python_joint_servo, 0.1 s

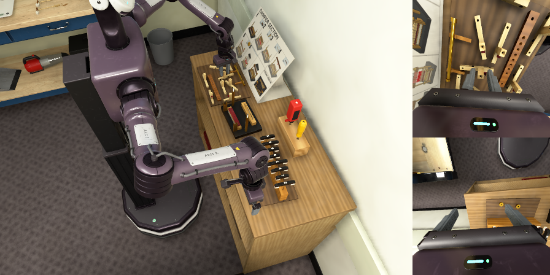R joints 4 108 -19 107 -71 13 106, 362 -496 212, 0 0 -100, 0 100 0, 110. L joints 93 41 -124 85 -58 5 -125, 510 266 57, 0 -1 -100, -98 -18 0, 27. Torso joints 840. Base. Camera 149 -869 1229, 11 54 -83, 96 -26 -4
right.servo_j([0.077, 1.889, -0.326, 1.866, -1.245, 0.235, 1.842])
right.gripper.move(0.110)
left.servo_j([1.623, 0.720, -2.170, 1.487, -1.005, 0.088, -2.179])
left.gripper.move(0.027)
torso.move(0.840)
base.move(0.000, 0.000, 0.000)

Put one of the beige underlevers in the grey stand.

right.servo_j([0.077, 1.889, -0.325, 1.867, -1.245, 0.235, 1.842])
left.servo_j([1.625, 0.717, -2.171, 1.485, -1.007, 0.089, -2.178])
left.gripper.move(0.000)
